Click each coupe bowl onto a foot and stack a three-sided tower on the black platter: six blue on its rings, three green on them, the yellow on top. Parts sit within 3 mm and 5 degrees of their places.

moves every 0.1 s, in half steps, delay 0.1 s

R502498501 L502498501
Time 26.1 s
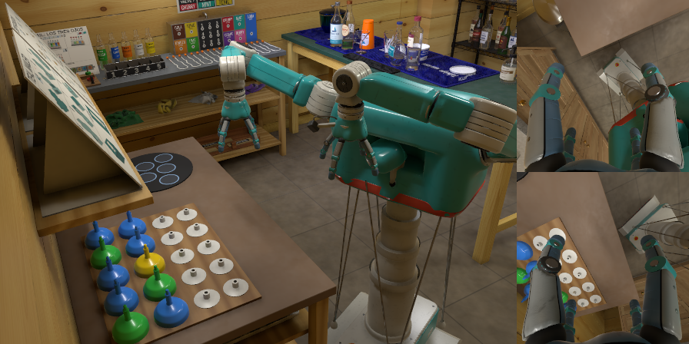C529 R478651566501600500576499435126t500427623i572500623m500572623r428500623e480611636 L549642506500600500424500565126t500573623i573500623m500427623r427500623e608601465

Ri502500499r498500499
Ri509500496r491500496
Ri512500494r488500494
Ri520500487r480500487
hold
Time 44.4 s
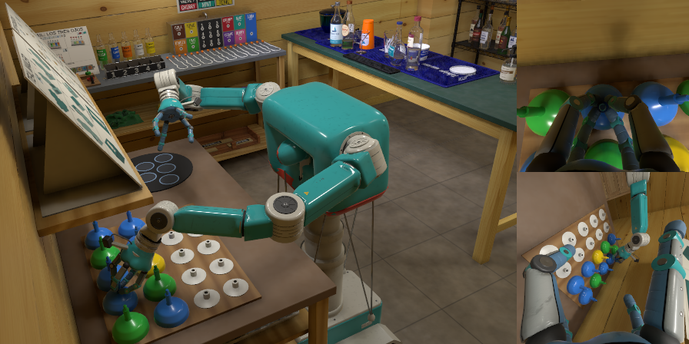C529 R429652577517556418425453453100t500443623i595500610m500556623r405500610e429661681 L404701471441577476423455546011t500512623i512500623m500487623r487500623e509664483

R502502486 L522430511
R503504484 L537416517504500499500
R503504482 L547412524511502499500
R502504480 L559424528524506497500
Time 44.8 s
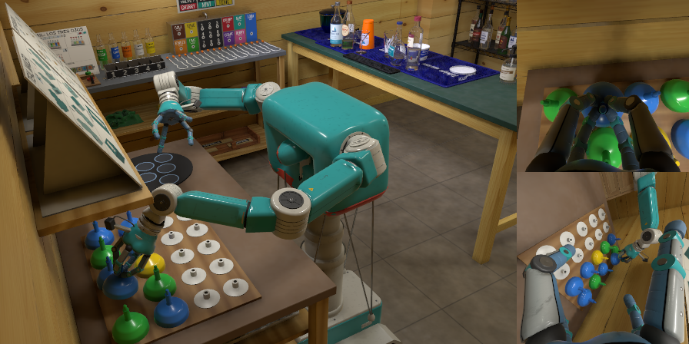C529 R429653574517556419425453453100t500443623i595500610m500556623r405500610e428661679 L409688473440577477423454545010t500512623i512500623m500488623r488500623e512658479

R502506480 L564442531540508493500
R502506480 L563464535555510491500
R502506480 L556478542565510490500
R502504480 L545484551570506489500
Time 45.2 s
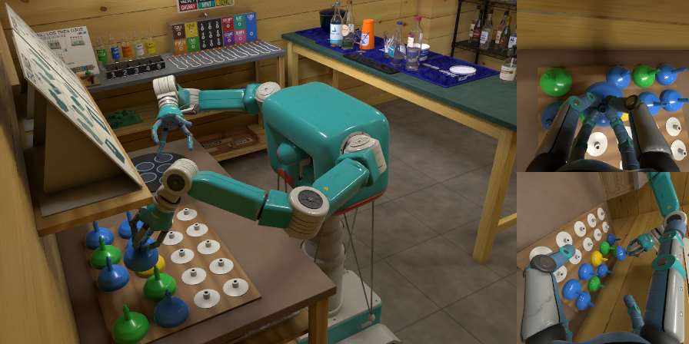C529 R429655569517556419425454453100t500443623i595500610m500556623r405500610e427662675 L422675481443582503423446535010t500512623i511500623m500488623r488500623e521655471

R501504482 L535484558572500490500
R501506482 L526486568572494490500
R502506480 L521488571570488489500i489500494m499514492
R502504480 L518488572566482488500
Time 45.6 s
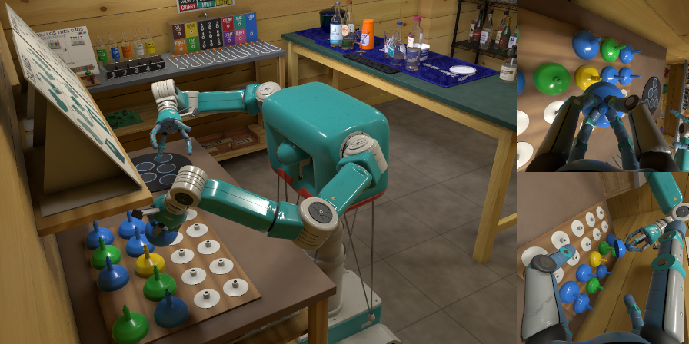C529 R428657565516556419425453453100t500443623i595500610m500556623r405500610e427663671 L430672494450573546419442505010t500512623i511500623m500488623r488500623e524661469

R501504482 L518488574566476488500
R502506480 L519488577562470487500
R502506480 L521488575559466484500
R503504482 L520488575557462484500
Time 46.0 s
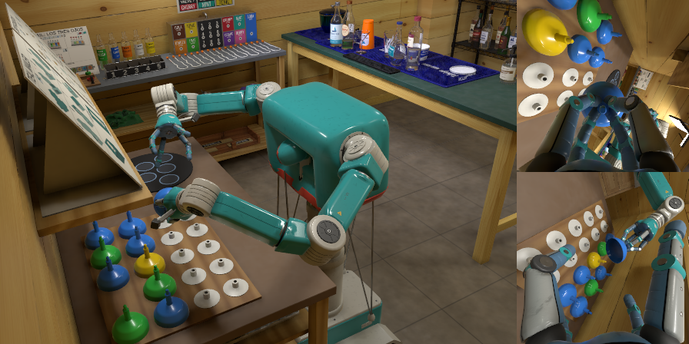C529 R428659560517556419425453453100t500443623i595500610m500556623r405500610e426664667 L434669511445550567417458464010t500512623i512500623m500488623r488500623e530672468

R503504482 L518488574553460482500e533536495
R501504484 L518488566546464485500
R502502486 L515488555538472486500
R502500492 L512492537524480490500
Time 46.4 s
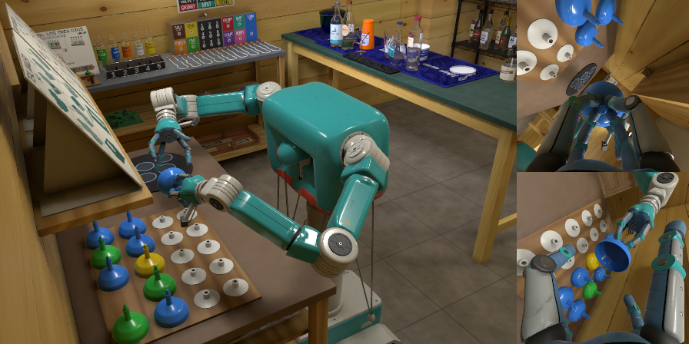C529 R428660556516556419425453453100t500443623i595500610m500556623r405500610e426664663 L438667527431531566429489431010t500512622i512500623m500488623r488500623e537680466

R501500496 L506494521512490493500
L503496509507496498500m499514492
Lm499514492
L502498501500500500500m499514492
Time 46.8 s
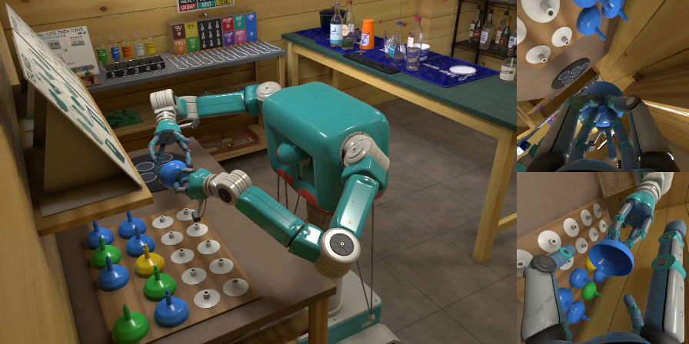C529 R428661554516556419425453453100t500443623i595500610m500556623r405500610e426664662 L439666532427527562436502423010t500512622i512500623m500488623r488500623e538680466

Lm499514492
Lm499514492r514500492
Lm499514492
Lm499514492
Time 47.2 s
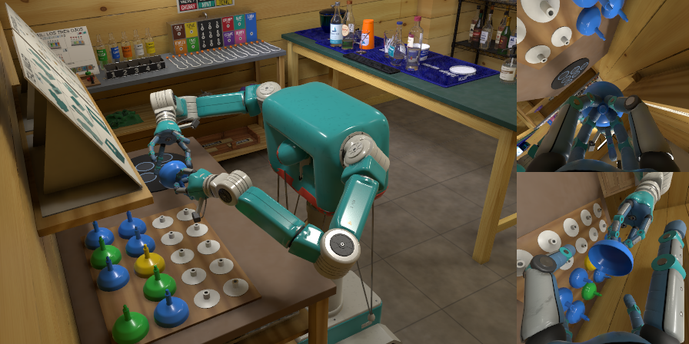C529 R428661554516556419425453453100t500443623i595500610m500556623r405500610e426664662 L439666532427527562436502423010t500512622i512500623m500488623r488500623e538680466

R500500492498500499500 Lm498514492
R501506484496498499500 Lm498514492
R502512471495494496500 Li489500495m498514492
R505514462493492496500 Lm498514492
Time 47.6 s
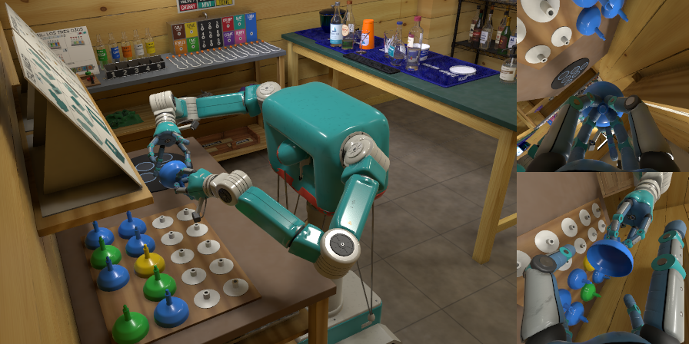C529 R428662553517554418425453453100t500443623i595500610m500556623r405500610e426665661 L440666532427527562436502423010t500512622i512500623m500488623r488500623e538680466

R509510461495494496500 Lm498514492
R512504468t500506500m500496500 Lm498514492
R513500479498500499500t500514500m500489500 Lm498514492
R510500488t500512500m500489500 Lm498514492
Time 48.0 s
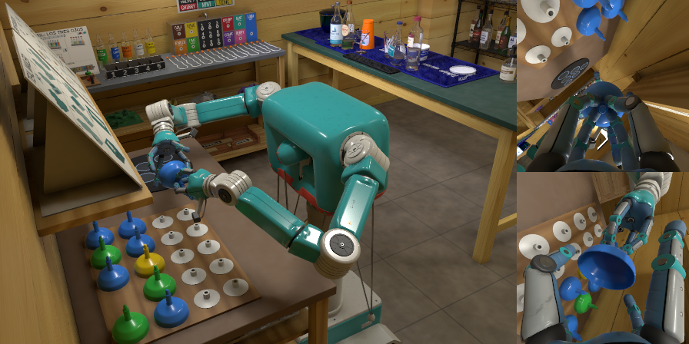C529 R430665544522551417426454451098t500445623i595500610m500556623r405500610e427668653 L439666532427527562436502423010t500512623i512500623m500488623r488500623e538680466

Rm500489500 Lm498514492
R502496499t500492500m500488500 Lm498514492
Rt500495500i501500499m500497500r499500499 Lm498514492
Rt500503500i499500500m500494499r501500500 Lm498514492
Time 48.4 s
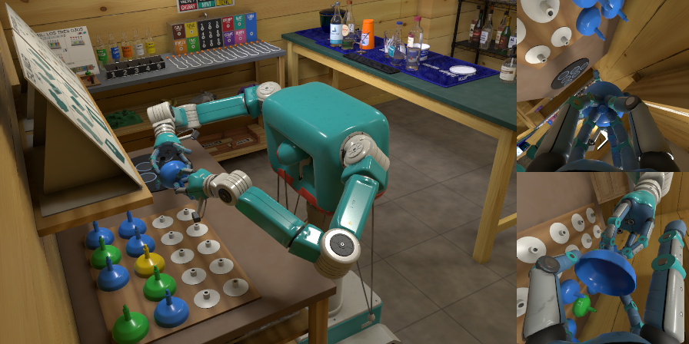C529 R430665543522551417426453452080t500452623i595500610m500545624r405500610e427669652 L439666532426527562436502423010t500512622i512500623m500488623r488500623e538680466

Rt500509500i496500503m500488498r504500503 Lm498514492
Ri495500504m500488498r505500504 Lm498514492
Rt500511499i496500503m500484497r504500503 Lm498514492
Ri497500502m500484497r503500502 L502496501m498514492
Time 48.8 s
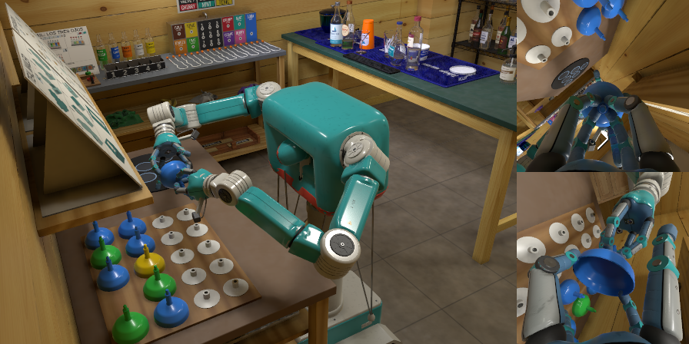C529 R430665543522551417426453452078t500451623i589500615m500543623r411500615e427669652 L440666532427527562436502424010t500512622i512500623m500488623r488500623e538680466

Lm498514492
Rm500485498 Lm498514492
Ri501500499r499500499 Lt500494497i491500496m499511494r511500494
Lt500498499i497500499m500504498r504500498
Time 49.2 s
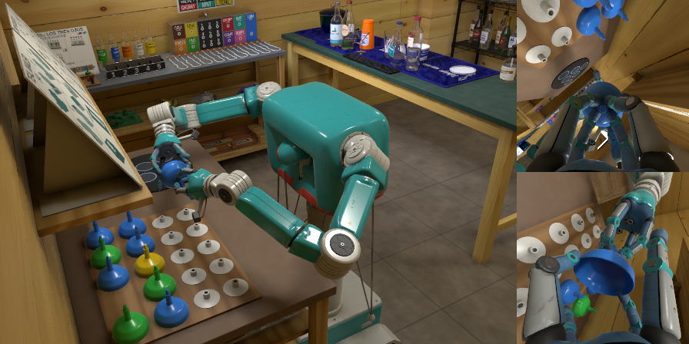C529 R431665543522551417426453452075t500453623i583500619m500541623r417500619e427669652 L440666532427527563436502424010t500512622i512500623m500488623r488500623e538680466

Lt500501500i501500500m500499500r499500500
Lt500502500i502500500m500498500r498500500
Lt500503500i503500500m500497500r497500500
hold
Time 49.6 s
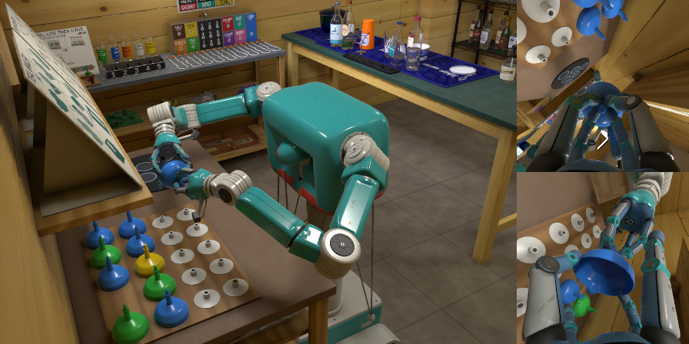C529 R431665543522551417426453452075t500453623i581500620m500542623r419500620e427669652 L440666532427527562436502423014t500514623i514500623m500486623r486500623e538680466

hold
hold
Lt500503500i504500500m500496500r496500500
R499496504 L505498497t500509500i509500500m500491500r491500500
